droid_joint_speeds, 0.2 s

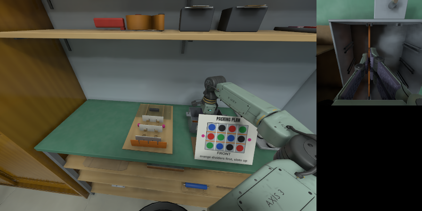R joints 67 103 -89 89 -77 91 -67, 742 -201 56, 0 0 -100, 100 0 0, 2. Torso joints 603. Base. Camera 242 9 528, 80 9 -60, 11 -99 0

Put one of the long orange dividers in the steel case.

[0.01, 0.01, 0.01, 0.01, 0.00, 0.00, 0.00, 0.90, 0.000, 0.000, 0.000, 0.00]
